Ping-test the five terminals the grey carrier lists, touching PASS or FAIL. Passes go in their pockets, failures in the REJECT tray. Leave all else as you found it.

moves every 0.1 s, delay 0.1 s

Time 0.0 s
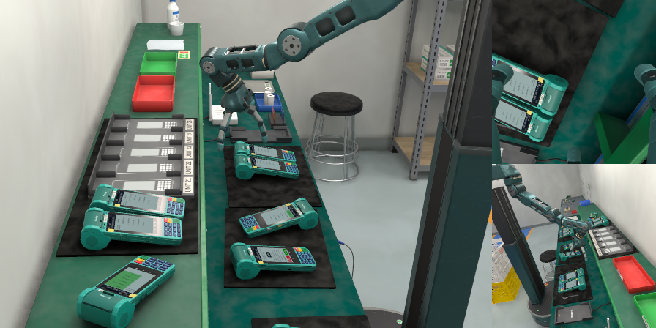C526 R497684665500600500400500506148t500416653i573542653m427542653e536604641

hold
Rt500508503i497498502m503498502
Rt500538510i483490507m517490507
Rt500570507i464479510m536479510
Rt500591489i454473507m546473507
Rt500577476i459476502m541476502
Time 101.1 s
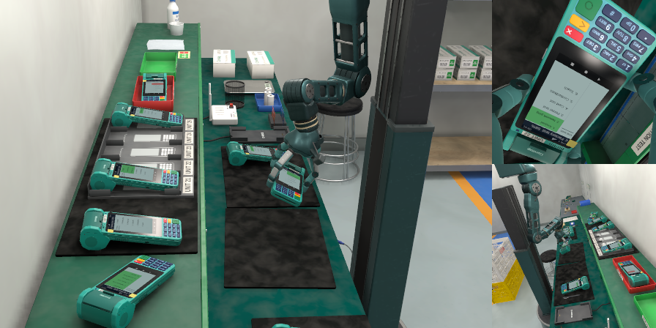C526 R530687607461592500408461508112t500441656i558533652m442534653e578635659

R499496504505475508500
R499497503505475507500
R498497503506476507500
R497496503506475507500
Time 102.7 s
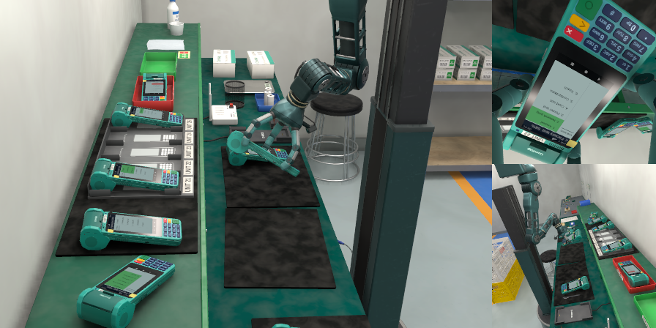C526 R513666608449580467508467406112t500441656i558533652m442533653e577633664

R468472499514489506500
R462475496514491504500
R456477493515493501500
R449479491514494498500
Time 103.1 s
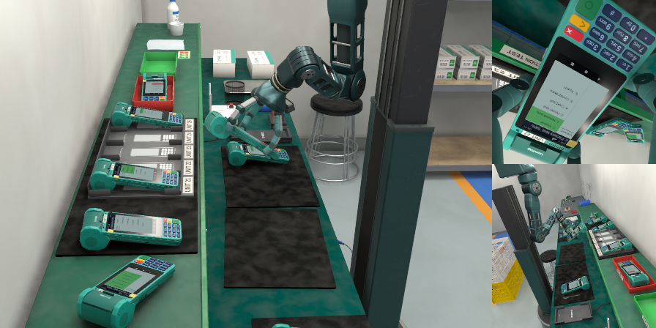C526 R499655608448582475525487404112t500441656i558533652m442533653e568638646

R444481489513495497500
R440482488511497495500
R440483488509499493500
R439486489507501492500
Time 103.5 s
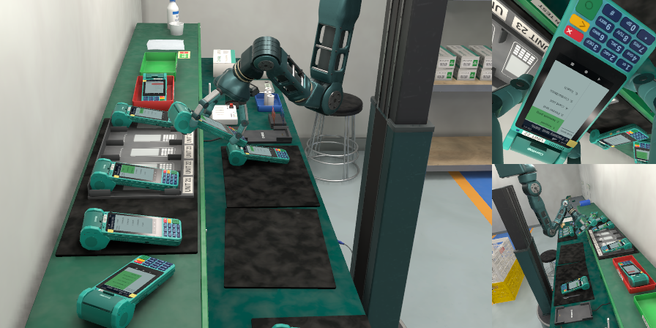C526 R474648603455589488531503405112t500441656i558533652m442533653e544635625

R440490489505503491500
R444495489502505490500
R450500490500507489500
R458508491499509490500
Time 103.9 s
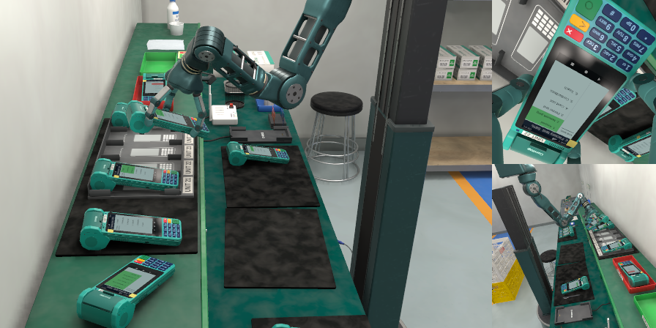C526 R450645599469595496526504404112t500441656i558533652m442533653e519622613

R465514493499511492500
R473519495499511493500
R481521497499511495500
R490525498499507497500
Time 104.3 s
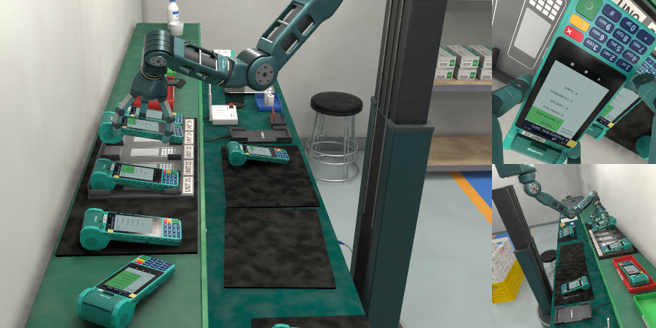C526 R436652597481598499512501401112t500441656i558533652m442533653e505610609

R497525499499503499500
R501516499
hold
hold
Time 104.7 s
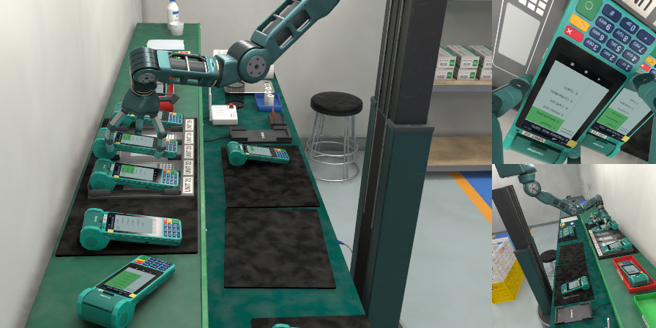C526 R434661596483599498507500400112t500441656i558533652m442533653e504609609

hold
hold
hold
R502504501502500501500
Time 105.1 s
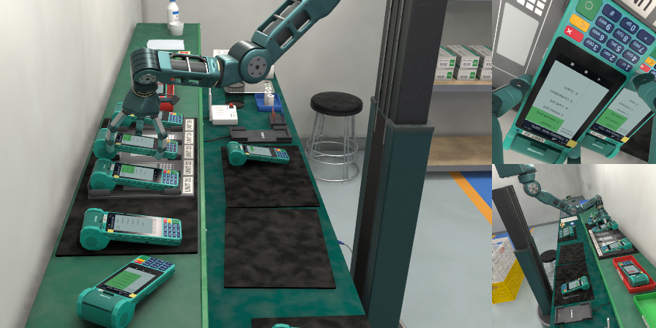C526 R434661596483599498507500400112t500441656i558533652m442533653e504609609

R503510501503500501500
R503514501
R501513500
R501512500
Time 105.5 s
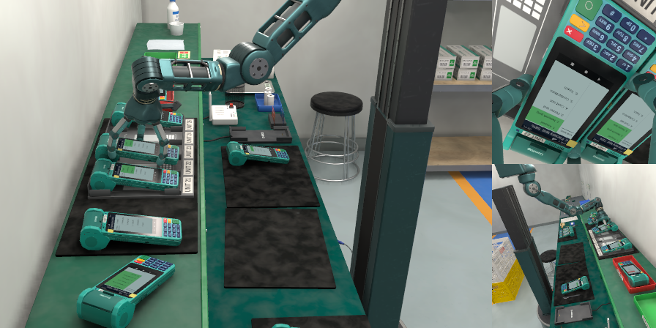C526 R435666596482598501507502400112t500441656i558533652m442533653e505610609

R500509500
R500507500
R500505500
hold
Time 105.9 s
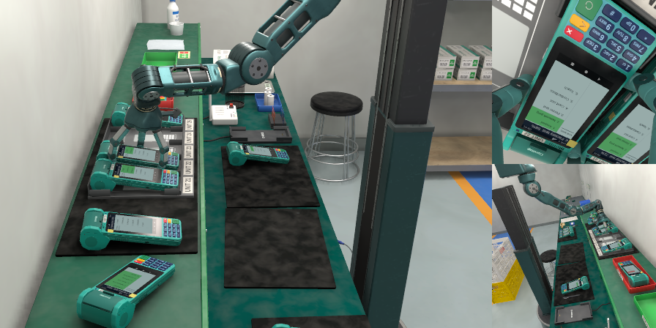C526 R435670596482598501507502400112t500441656i558533652m442533653e505610609

R500501500
hold
hold
R500501500t500521499i499499500m501499500
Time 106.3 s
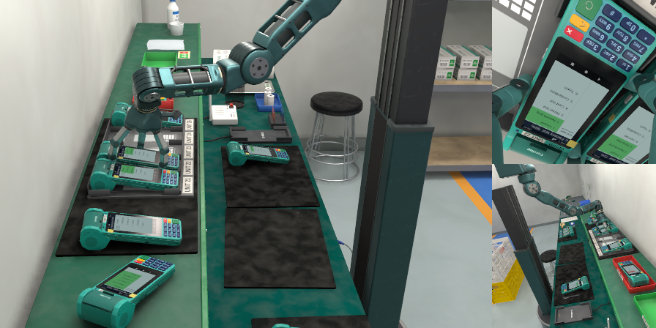C526 R435671596482598501507502400112t500441656i558533652m442533653e505610609

R500500500t500507500i499500500m501500500
Rt500499500i500500501m500500501
Rt500499500i500500501m499500500
R500499500t500499500i501501500m499501500
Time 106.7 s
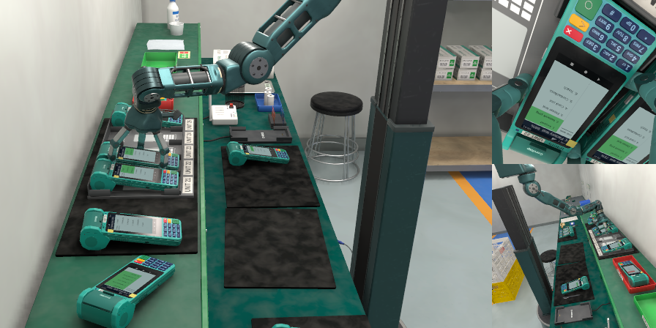C526 R435671596482598501507502400116t500438655i559534653m441534653e505609609

Rt500499500i502501500m498501500
Rt500498501i503502500m496502500
Ri503502500
Rt500499500m496502499
Ri502501499
R500498500i501500499
R500490499
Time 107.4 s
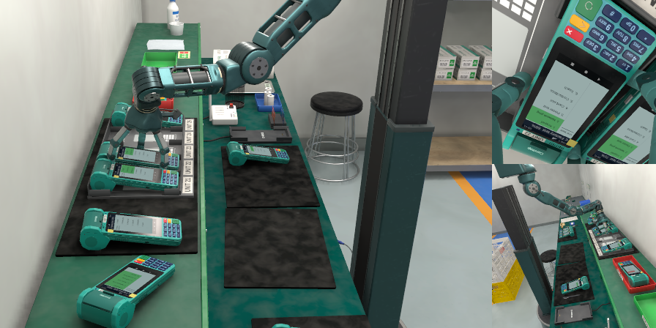C526 R435670597482598501507502400123t500436656i563536652m438536653e505610609

R500481499
R501476501i499499500
R503475505499499500500t500499500
R507474513497497500500t500496498m501499500
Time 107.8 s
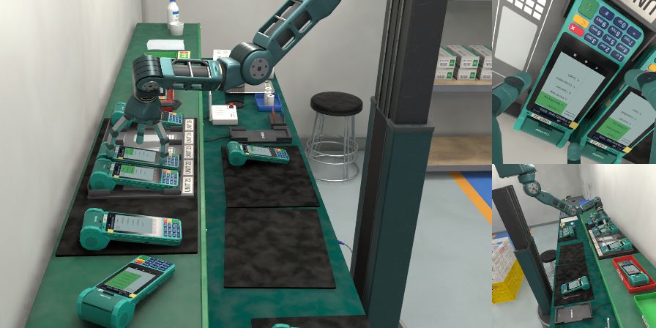C526 R435661597482598500508502400123t500436656i562536652m436537653e505611610

R512474521496495501500t500495498m503498500
R518476530496493502500t500496498
R524480536496492502500t500497499
R531487542497492503500t500498499
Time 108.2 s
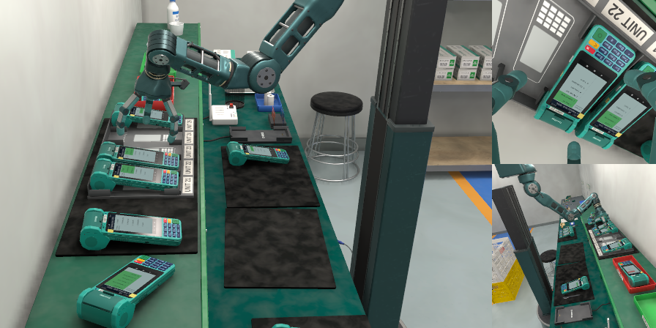C526 R441652606480598493516497401125t500431654i562536652m439535652e510617616

R536492546498493504500t500499499
R539497548499494504500
R541501548500495503500
R543505546500496502500
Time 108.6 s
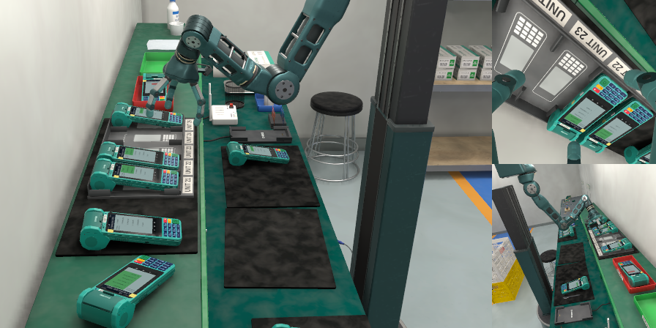C526 R458649628476596488527495404125t500429653i562536652m439535652e529632631

R543506545501497502500
R543508545
R543509544502499501500
R544512543502499500500
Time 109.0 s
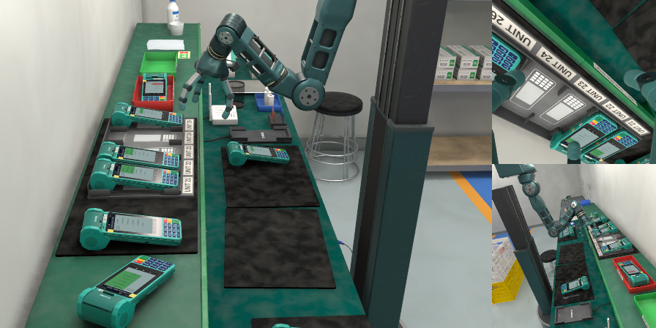C526 R474652646474596488530496405125t500429652i562536652m439535652e544637637

R543515543502500499500
R540520543503502497500
R537525542503502496500
R532532541502503496500
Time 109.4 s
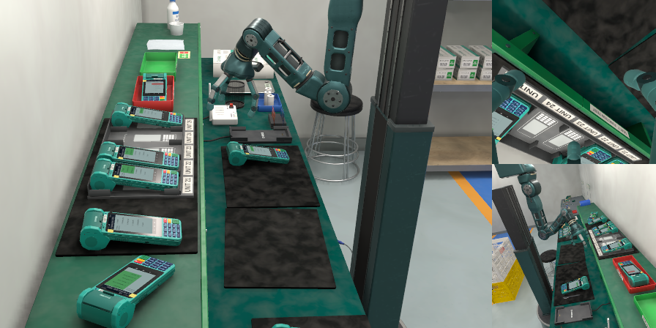C526 R494660666476597491529498404125t500429652i562536652m439535652e566638637

R528538541502504496500
R524542540502504496500
R521545539502504497500
R519547539502505498500
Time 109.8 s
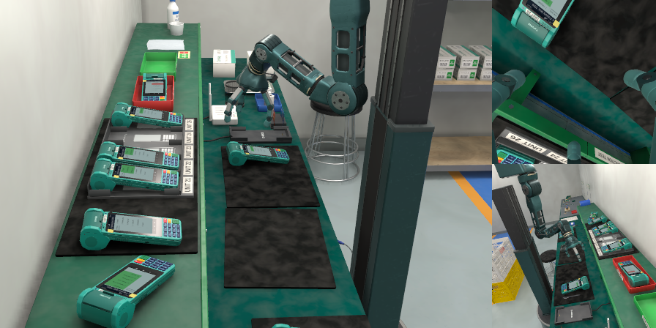C526 R504675681481598493525498403125t500429652i562536652m439535652e571638633

R517548539502505498500
R515548538502504498500
R514548536502503499500
R513543530501503499500
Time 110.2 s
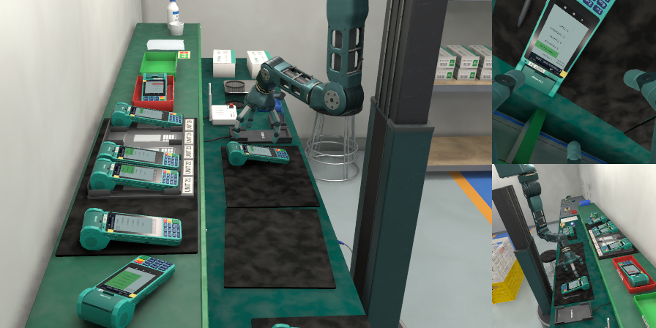C526 R512698699483598496518499402125t500429652i562536652m439535652e566638633

R510535523501502500500
R505520514
hold
hold
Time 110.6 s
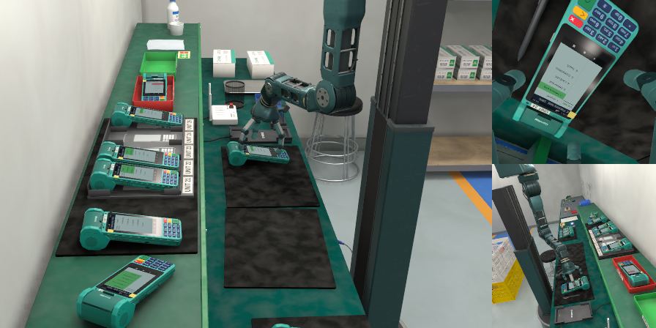C526 R515708706482598496516499401125t500429652i562536652m439535652e563638636

R499500499
R500502500
R501507501501502499500
R501513502
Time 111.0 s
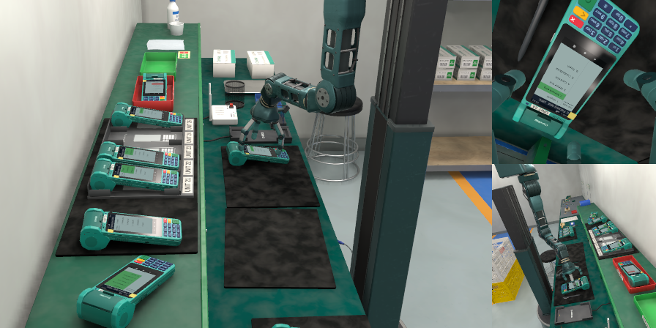C526 R515709706483599498515500401125t500429652i562536652m439535652e563638636

R500517501500502500500
R500517500
R500515500500500500500
R500512500
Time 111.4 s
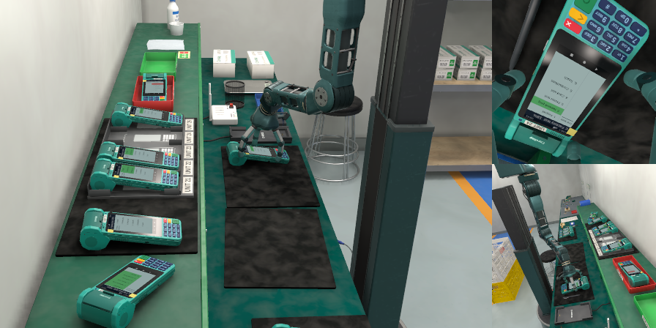C526 R515716706483599498514500401125t500429652i562536652m439535652e562638638

R500507501
R500503501
R500502501
hold
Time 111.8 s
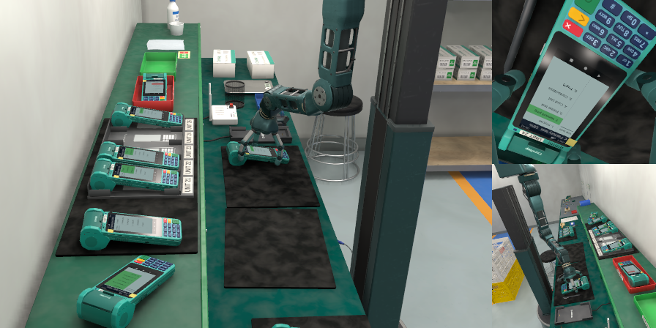C526 R515718706483599498514500401125t500429652i562536652m439535652e562638639

hold
hold
Rt500518501i495497500m504497500
Rt500526502
Rt500526501
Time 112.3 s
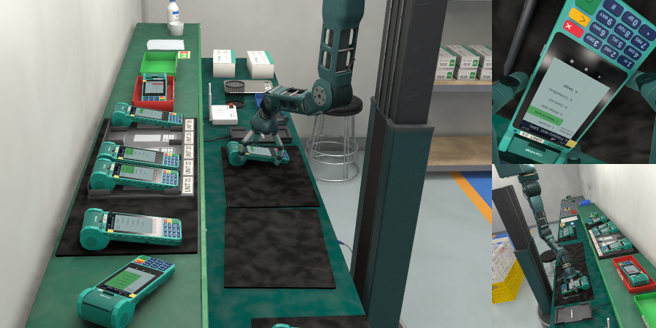C526 R515718707483599498514500401116t500438653i559534652m441534652e562638639

Rt500526499i496498501m503498500
Rt500526499i493496502m506496501
Rt500527498i491495502m509495500
Rt500528498i488493502m512493500
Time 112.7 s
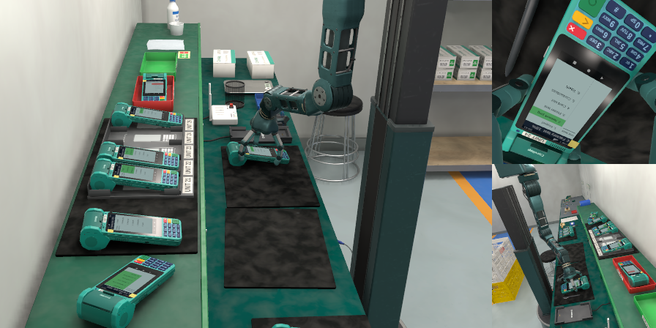C526 R515718707483599499514501401114t500441655i559534652m441534652e562638639

Ri486492501m513492500
Ri485491501m515491501
hold
hold
R500487499
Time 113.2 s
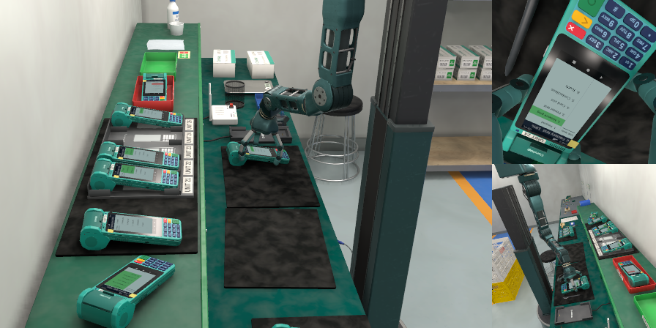C526 R515718707483599499514501401113t500441655i558534653m442534652e562638639

R499471497
R496455493500501500500
R495446486499502500500
R494441483499502500500
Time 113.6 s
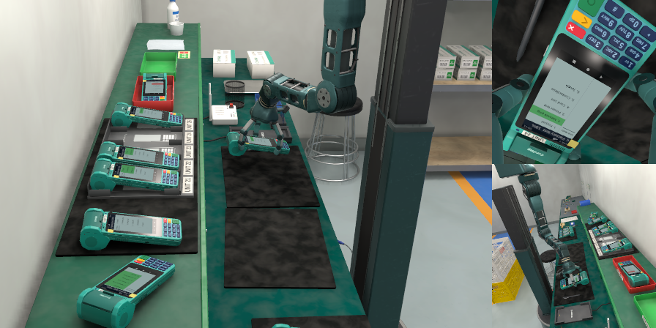C526 R514702703484599498512500401113t500441656i558534653m442534652e565638634

R494441482500502500500
R494441482501502501500
R493441482501502502500
R492442482501503503500
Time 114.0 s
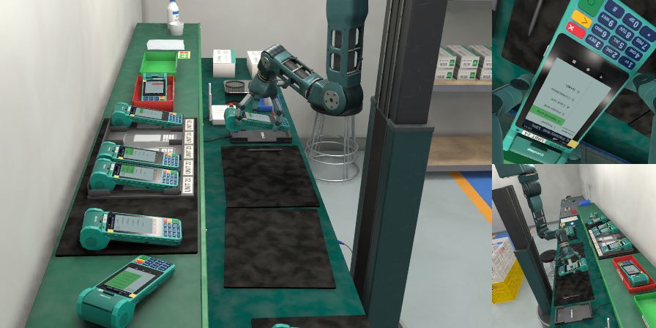C526 R511677695483598499509501400113t500441656i558534653m442534652e568638633

R489443481501503504500
R483447479500501504500
R475452476500500504500
R464462474499499503500
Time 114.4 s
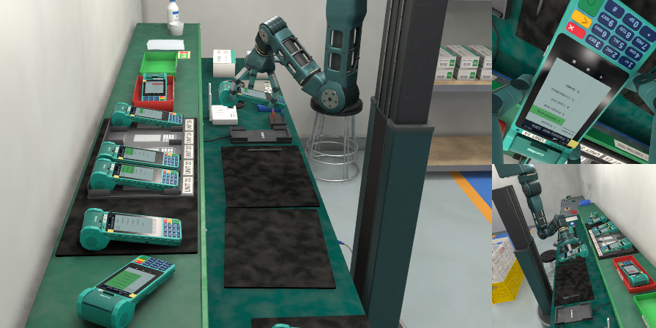C526 R505655686477597501507502400113t500441656i558534653m442534652e563638638

R454474473498498501500
R448484473497498500500
R446489472497498499500
R447492472498498498500
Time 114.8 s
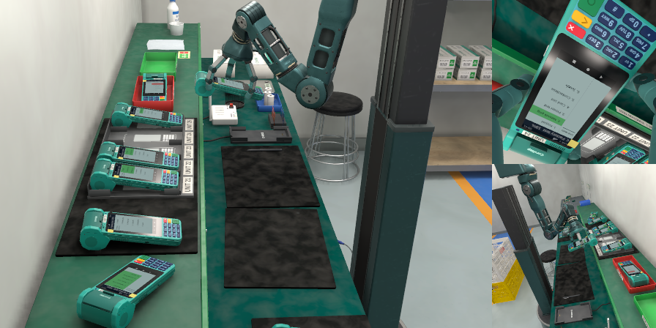C526 R484648674477597497509499400113t500441656i558534653m442534652e545637644

R447494471499498498500
R447495471500499498500
R448495471
R448497471500501499500
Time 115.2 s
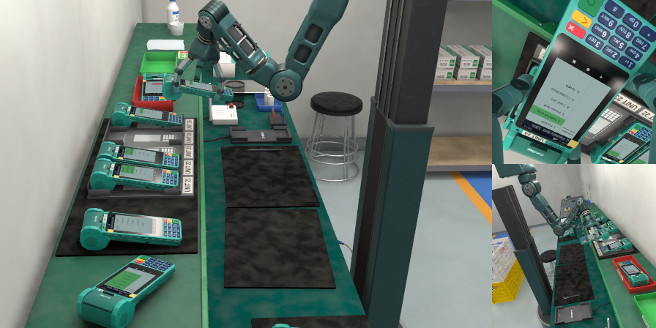C526 R462646662481598496511498401113t500441656i558534653m442534652e526631642

R448499471
R448501471501501500500
R451506471
R458516474501501501500
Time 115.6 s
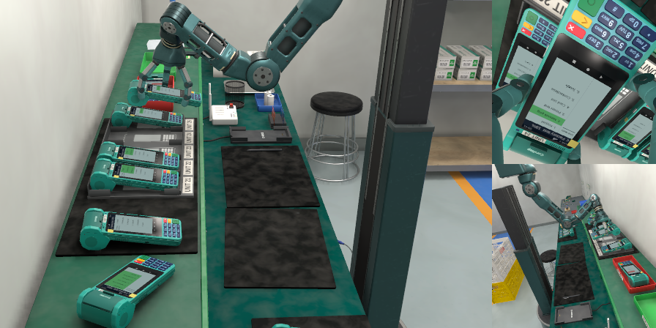C526 R440648649483598497509499400113t500441656i558534653m442534652e510621636

R467525480501502500500
R481528489
R494525497
R501515501
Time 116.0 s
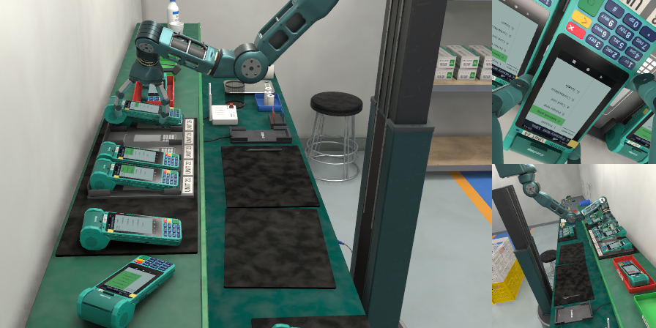C526 R430659643484599499507500400113t500441656i558534653m442534652e505617633

hold
hold
R500499500
R500499500
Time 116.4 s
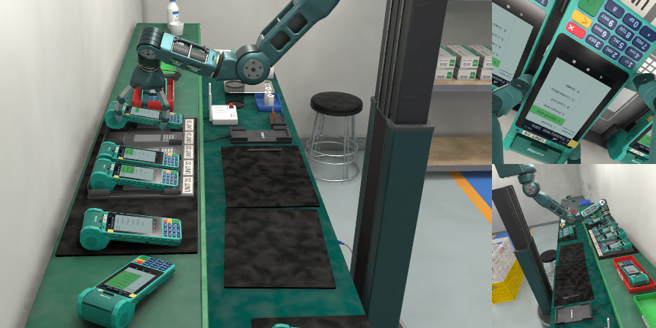C526 R431661643483599498507500400113t500441656i558534653m442534652e506618633

R500500500
R501505501502500500500
R502511502504500500500
R502514501
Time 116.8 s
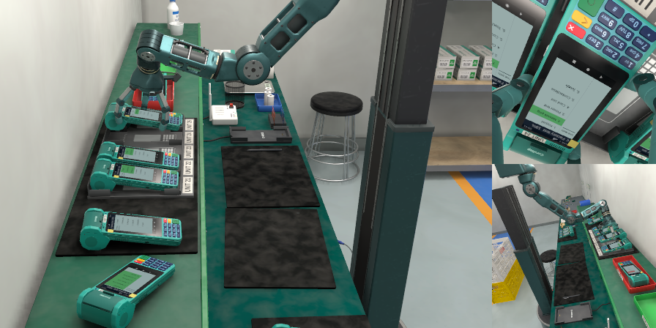C526 R431663644483599501507502400113t500441656i558534653m442534652e507618633

R500514500
R500513499
R501510500
R501507500
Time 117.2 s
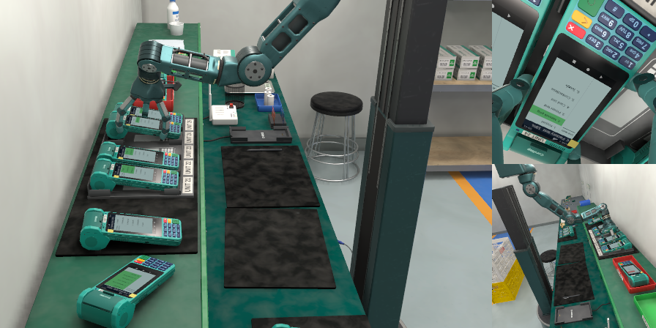C526 R431669644483599502507503400113t500441656i558534653m442534652e507619633

R501504500
R500502500
R500501500
hold
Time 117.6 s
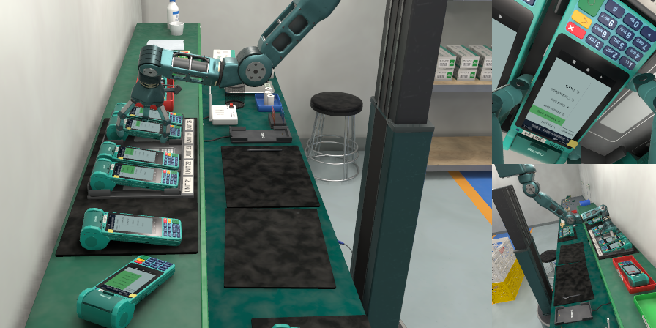C526 R431671644483599502507503400113t500441656i558534653m442534652e507619633

hold
R501501500
R501503500
R501505500
R500499500
hold
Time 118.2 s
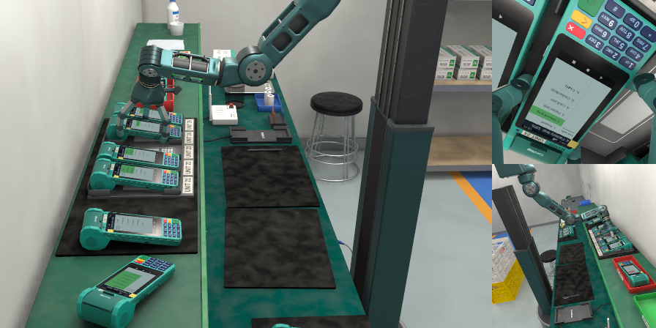C526 R431671644483599502507503400112t500441656i558534652m442534652e507619633

hold
R500499500
hold
hold
R501500500t500526498i499499500m502499501
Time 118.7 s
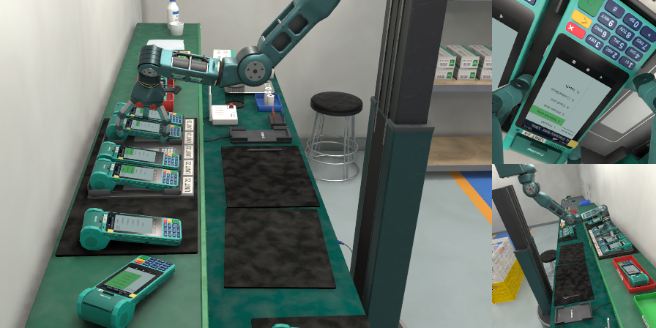C526 R431671644483599502507503400113t500441656i558534652m442534652e507619633

R501500499t500512500m501500500
Rt500499500i499500500m501500500
Ri500500501m500500499
Rt500499500i501500500m499501500
Rt500499500i502501500m498501500
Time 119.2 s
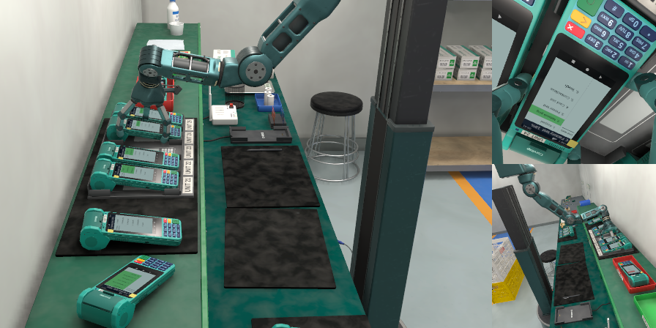C526 R431671644483599502507503400117t500438655i560534653m441534652e507619633

Rt500499500i502501500m498501500
Ri502501500m498501500
Rt500499500
R500500500i499500500m500500501
R500499499i498499500m501500500
Rt500499500
R500499499
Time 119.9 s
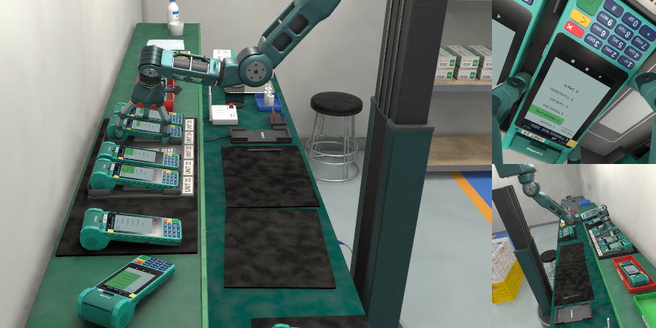C526 R431671643483599502507503400120t500437656i560535652m439535652e508619632

hold
R500500499
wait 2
R500490499t500501500
R500481499
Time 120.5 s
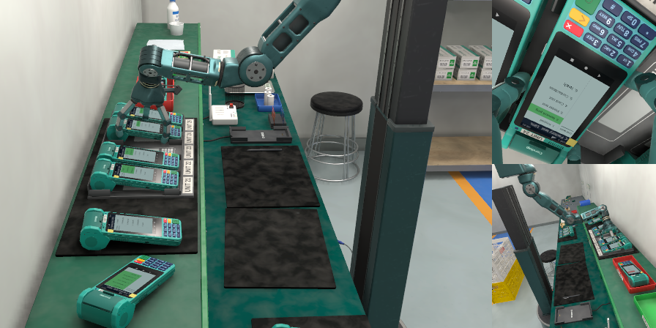C526 R431671643483599502507503400119t500436656i560535652m439535652e507619632

R501476499
R504476499500501501500
R512474499500501504500t500497499
R522472499500501507500t500496498
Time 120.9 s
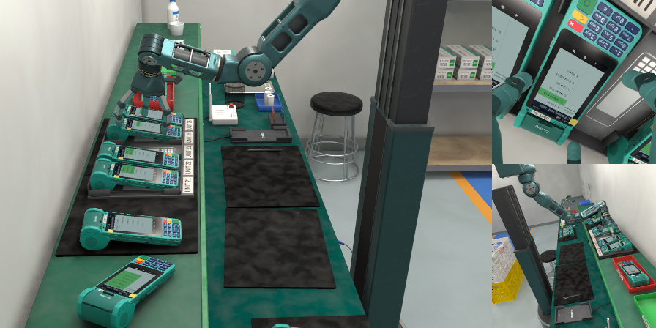C526 R432660643481598502506503400119t500437655i560535652m439535652e509620632

R531471499501501509500t500495498m501500501
R537472499501500510500t500497498
R542473498501500510500
R544474499500500511500
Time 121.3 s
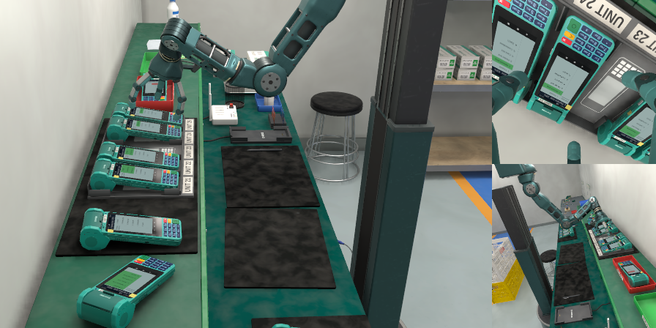C526 R445648642468595503505505400122t500431653i560535652m439535653e523629632

R540476499500499510500
R533481500500499508500
R519489500
R506497500500500501500
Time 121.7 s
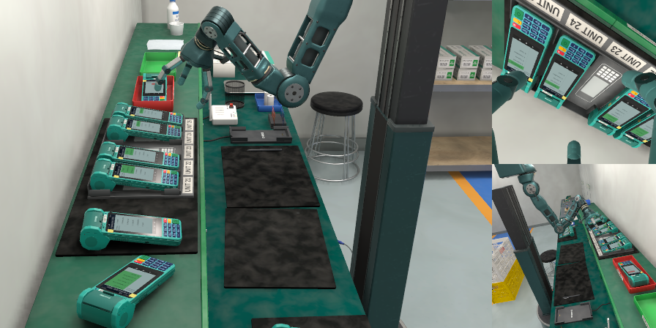C526 R459639642456590503505505400122t500431653i560535652m440535653e533633633

hold
hold
hold
hold
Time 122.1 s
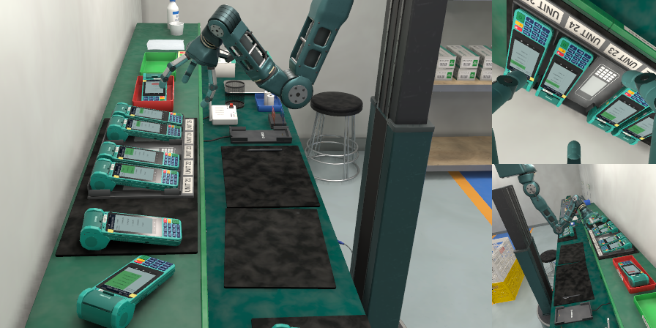C526 R461638642455589502505506400122t500431653i560535652m440535653e534634633

hold
hold
hold
hold
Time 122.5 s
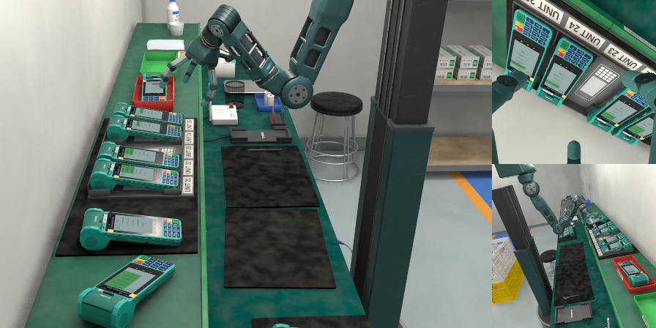C526 R461638642455589503505506400122t500431653i560535652m440535653e534634633

hold
hold
hold
hold
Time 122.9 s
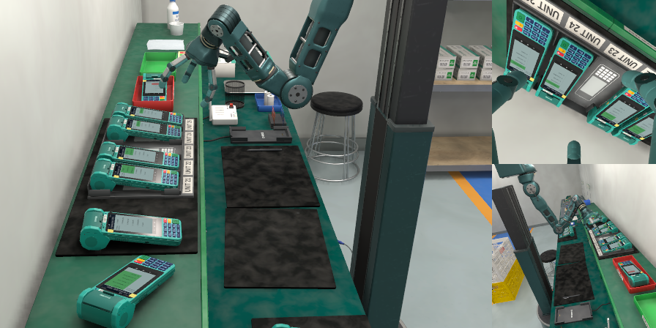C526 R461638642455589503505506400122t500431653i560535652m440535653e534634633

hold
hold
hold
hold
